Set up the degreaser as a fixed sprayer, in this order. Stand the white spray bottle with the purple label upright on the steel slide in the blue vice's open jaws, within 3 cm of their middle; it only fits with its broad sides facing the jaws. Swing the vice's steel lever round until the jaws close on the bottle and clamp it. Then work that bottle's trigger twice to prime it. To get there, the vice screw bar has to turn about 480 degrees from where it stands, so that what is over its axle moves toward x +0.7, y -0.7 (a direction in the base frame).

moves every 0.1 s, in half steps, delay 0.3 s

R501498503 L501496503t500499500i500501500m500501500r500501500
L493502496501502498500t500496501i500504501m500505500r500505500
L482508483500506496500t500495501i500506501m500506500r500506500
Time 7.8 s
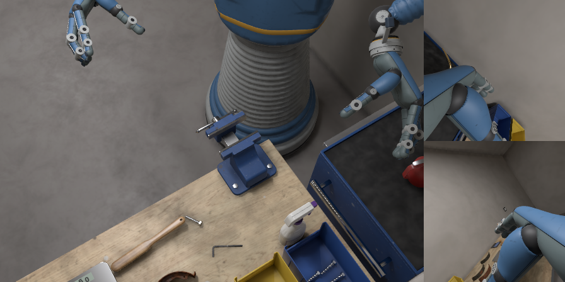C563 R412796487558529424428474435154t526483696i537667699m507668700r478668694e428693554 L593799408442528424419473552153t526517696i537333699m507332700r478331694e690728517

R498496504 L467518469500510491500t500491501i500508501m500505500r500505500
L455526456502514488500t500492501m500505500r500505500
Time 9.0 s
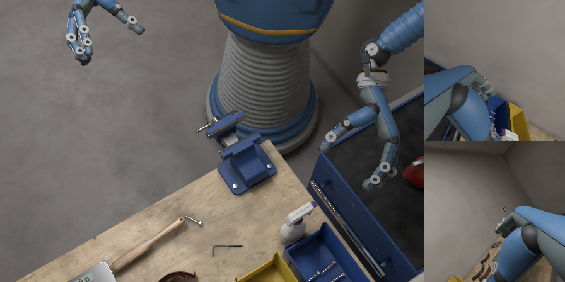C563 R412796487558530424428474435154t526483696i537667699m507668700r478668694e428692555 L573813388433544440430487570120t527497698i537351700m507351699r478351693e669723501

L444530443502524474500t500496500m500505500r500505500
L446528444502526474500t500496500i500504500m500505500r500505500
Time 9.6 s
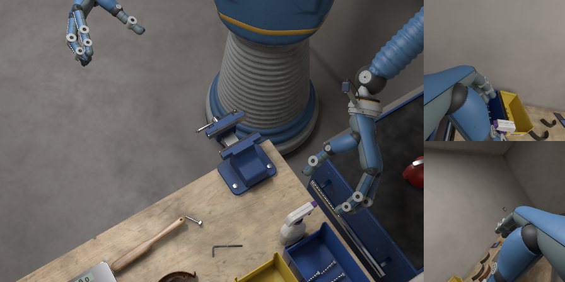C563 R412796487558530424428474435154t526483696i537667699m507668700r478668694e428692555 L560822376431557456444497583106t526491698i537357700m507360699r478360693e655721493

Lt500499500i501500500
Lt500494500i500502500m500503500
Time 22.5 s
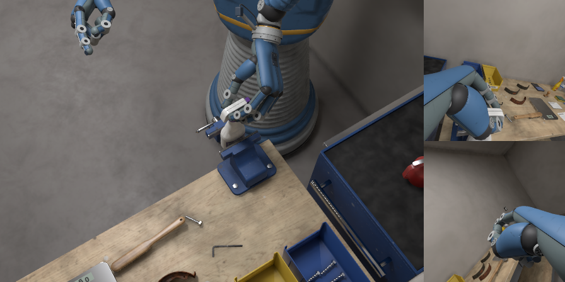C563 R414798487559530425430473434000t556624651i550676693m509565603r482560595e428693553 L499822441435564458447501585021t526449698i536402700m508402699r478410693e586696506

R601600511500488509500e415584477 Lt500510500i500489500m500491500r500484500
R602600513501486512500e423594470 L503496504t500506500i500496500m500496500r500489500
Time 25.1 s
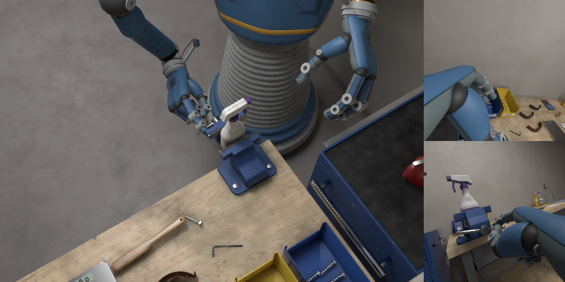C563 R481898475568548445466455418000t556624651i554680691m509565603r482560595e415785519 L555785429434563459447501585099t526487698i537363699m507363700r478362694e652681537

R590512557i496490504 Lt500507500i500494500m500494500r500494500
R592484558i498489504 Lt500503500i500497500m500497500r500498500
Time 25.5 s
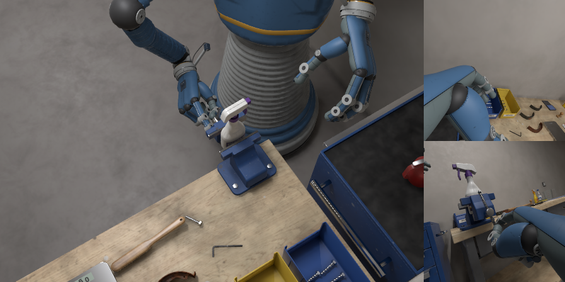C563 R491909481567549444464456418000t556624651i548681691m509565603r482560595e421802519 L554785428435564459447501585112t526494698i537356700m507356700r478355694e651681537

R548406525 Lt500506500i500494500m500494500r500494500
R526394511i504496501 Li500497500m500497500r500497500
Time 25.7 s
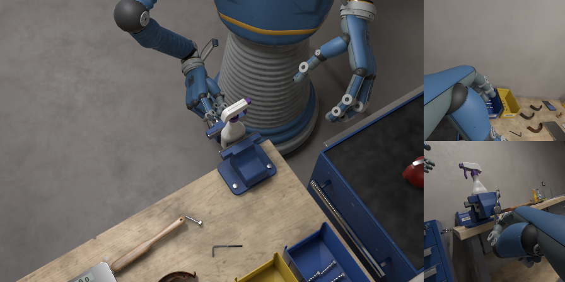C563 R498907486566550444463457418000t556624651i546676693m509565603r482560595e424803518 L554785428435564458447501585118t526497698i537353700m507353700r478352694e651681537

R497392494 Lt500506500i500494500m500494500r500494500
R473398479i506501500 Lt500503500i500497500m500496500r500496500
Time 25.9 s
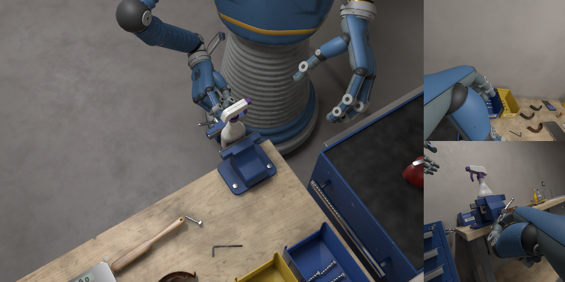C563 R502902488566550444462457418000t556624651i545671695m509565603r482560595e425801517 L555785428435564458447501585122t526499698i537351700m507351700r478350694e651681537

R447414463i506502499 Lt500505500i500495500m500494500r500494500
R428432453i506504499
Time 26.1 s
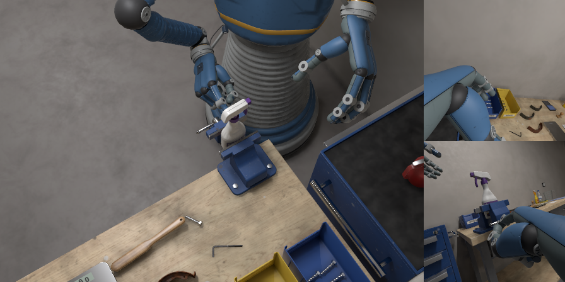C563 R504894489566551444463458417000t556624651i545666696m509565603r482560595e425796516 L555785428435564458447501585129t526503698i537348700m507348700r478347694e651681537

R415460446i504506498 Lt500505500i500495500m500495500r500495500
R408488442i503511497
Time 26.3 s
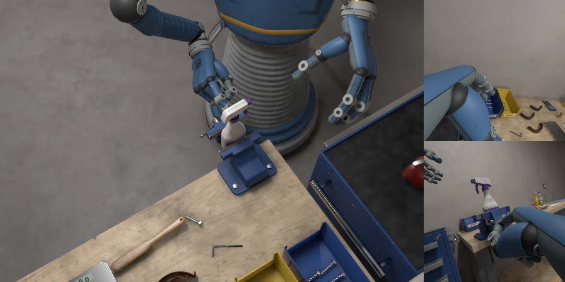C563 R501886487566551445463458417000t556624651i548662698m509565603r482560595e421784516 L555785428435564458447501585136t526506698i537344700m507344700r478343694e651681537

R412522444i501512496 Lt500505500i500499501m500495500r500495500
R419550448i500514496 Li500497500
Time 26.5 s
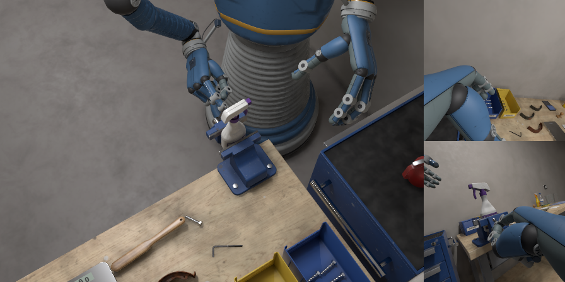C563 R496882484567551445464457417000t556624651i551660698m509565603r482560595e420780517 L555785428435564458447501585141t526509698i537342700m507342700r478341694e651681537

R437576462i500514495 Lt501504499i500495499m500494500r500495500
R455592474i499515494 L498496504r500496500
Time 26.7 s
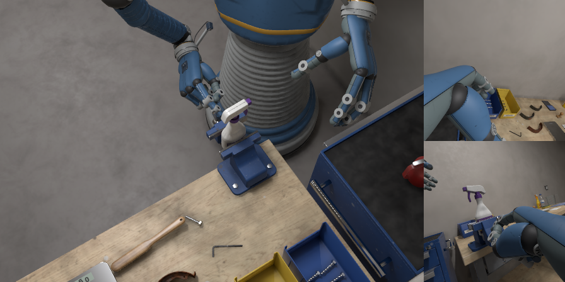C563 R488882479568550446465456417000t556624651i554664697m509565603r482560595e415774519 L555785428435564458447501585149t526513698i537338700m507338700r478337694e651681537

R485604490i495512495 Li500497499
R511604506i492506498 Lt500502499
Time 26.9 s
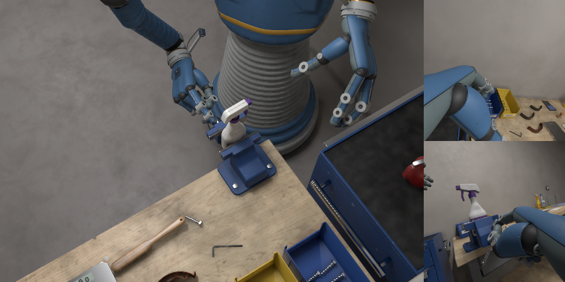C563 R484885476568549445466455417000t556624651i556670695m509565603r482560595e414775519 L555785428435564458447501585152t526515697i537337700m507336700r478335694e651681537

R539590525i494503499
R558574540i493501500
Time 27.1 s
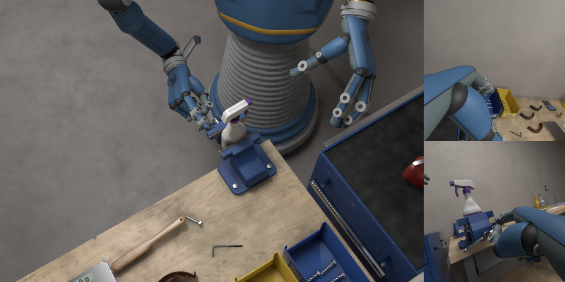C563 R481895473568548445466454418000t556624651i557684689m509565603r482560595e414785520 L554785428435564458447501585153t527517697i537335699m507333700r477332694e651681537

R577550550i494498501e547566489
R588524556i495493504
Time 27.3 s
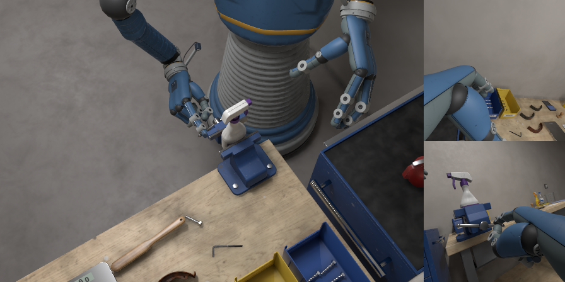C563 R482901474568548445466454418000t556624651i554688687m509565603r482560595e415789520 L554785428435564458447501585153t527517696i537333699m507333700r477331694e651681537

R592492558i497489506
R588464556i500486507
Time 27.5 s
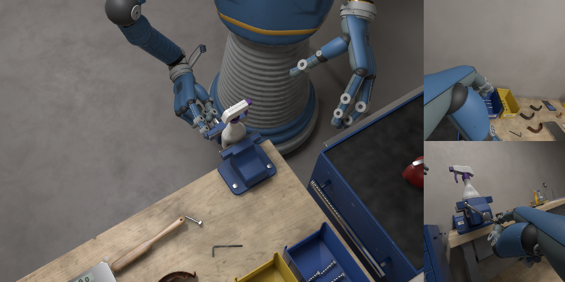C563 R488908477567549444465455418000t556624651i550694685m509565603r482560595e419799519 L555785428435564458447501585153t527518696i537333699m507333700r477331694e651681537

R575434547i500484507
R558412535i501484506 L500496504
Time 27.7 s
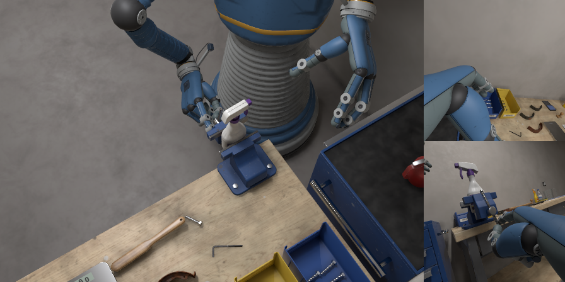C563 R495909481567549444464456418000t556624651i546693685m509565603r482560595e422802518 L554785428435564458447501585153t527518696i537333698m507333700r477331694e651681537

R534396518i503485506
R508392502i505488505
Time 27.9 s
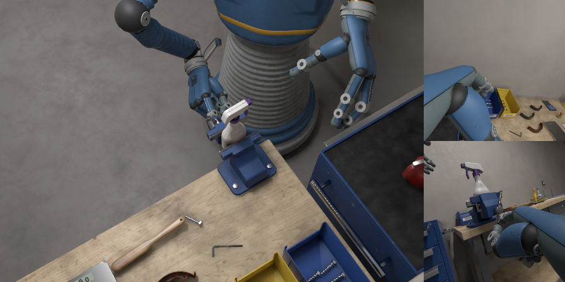C563 R501905485566550444462458417000t556624651i543685689m509565603r482560595e424801517 L554785428435564459447501585153t527518696i537333698m507333700r477331694e651681538

R480396483i506492503
R456406468i506497501
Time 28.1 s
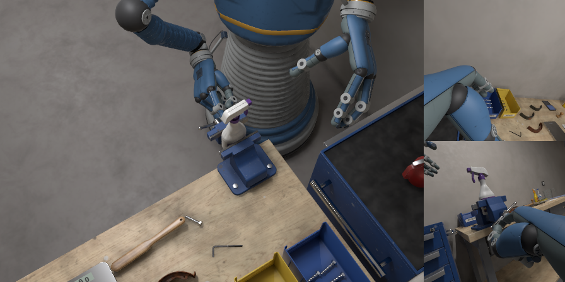C563 R504898488566551444462458417000t556624651i542672694m509565603r482560595e425797516 L555785429435564458447501585153t527518696i537333698m507333700r477331694e651681538

R433428455i507499500
R422452447i508504499
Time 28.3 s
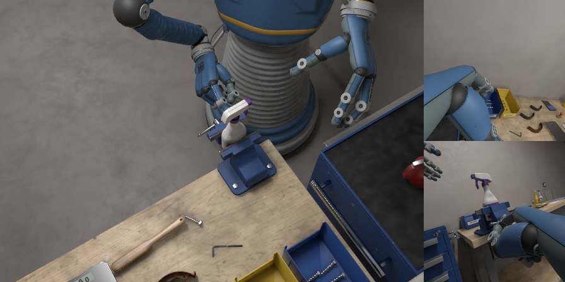C563 R504892488566551445463458417000t556624651i544665697m509565603r482560595e424793516 L555785429435564458447501585153t527518696i537333698m507333700r477331694e651681538

R419478448i507508498
R430496454i504513497
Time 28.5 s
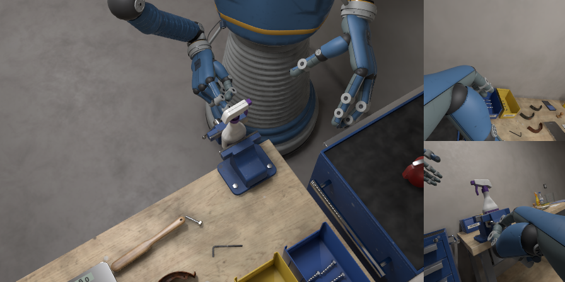C563 R501885485566551445463458417000t556624651i546659698m509565603r482560595e422785516 L555785428435564458447501585153t527518696i537333698m507333700r477331694e651681537

R443508463i503515496
R458512473i502516495 L501498503
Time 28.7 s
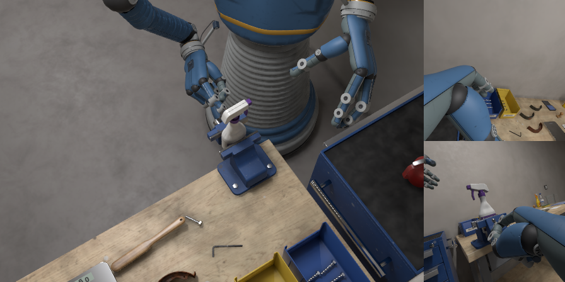C563 R494882481567550445465457417000t556624651i552656699m509565603r482560595e417776518 L555785429435564458447501585153t527518696i537333698m507333700r477331694e651681537

R467516480i501513496
R474516489i500513495
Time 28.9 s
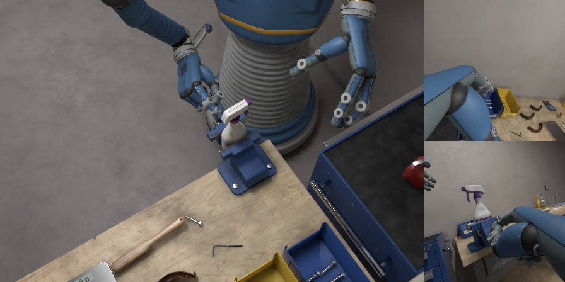C563 R490882478568550446465456417000t556624651i554660698m509565603r482560595e416775518 L555785429435564458447501585153t527518696i537333698m507333700r477331694e651681537

R478518491i496512495
R480518491i494511495
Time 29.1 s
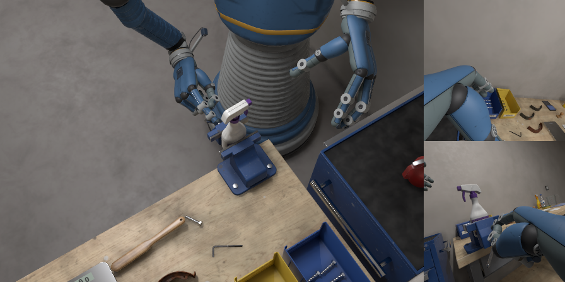C563 R487883476568549446466456417000t556624651i556670695m509565603r482560595e415774519 L555785428435564458447501585153t527518696i537333698m507333700r477331694e651681537

R483514493i493507497 L499496502
Ri495503499
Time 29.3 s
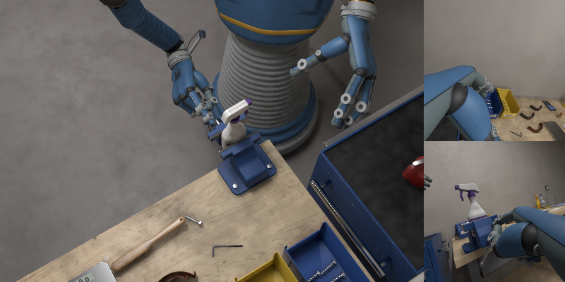C563 R485885475568549446466455417000t556624651i558678692m509565603r482560595e414775519 L555785428435564458447501585153t527518696i537333698m507333700r477331694e651681537

Ri494502499
Ri493501500
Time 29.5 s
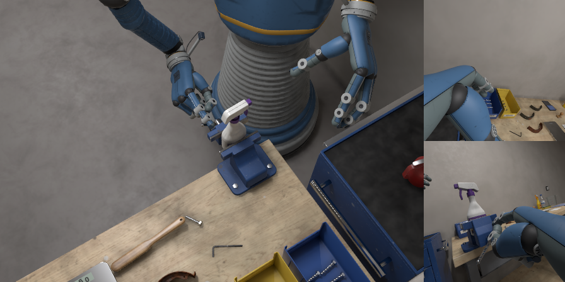C563 R485886474568549445466455417000t556624651i558681691m509565603r482560595e414776519 L555785429435564458447501585153t527518696i537333698m507333700r477331694e651681537

Ri492500500
Ri491500500
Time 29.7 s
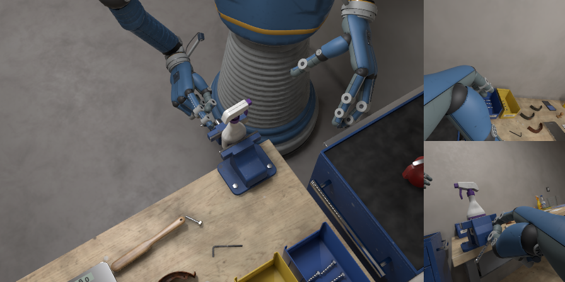C563 R484886474567550445467454418000t556624651i558680691m509565603r482560595e414776519 L555785428435564458447501585153t527518696i537333698m507333700r477331694e651681537

Ri490500501
Ri490500501 L495496504
R488504501i489499501 L493496505
Ri488497502
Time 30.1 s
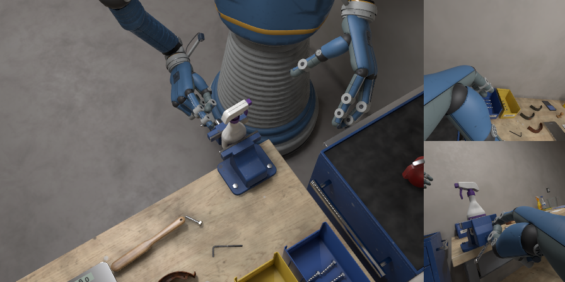C563 R484886474567550445467453418000t556624651i557680691m509565603r482560595e414776519 L555785428435564458447501585153t527518696i537333698m507333700r477331694e651681537

Ri487496502 L494496503
Ri486496502
Ri486496502
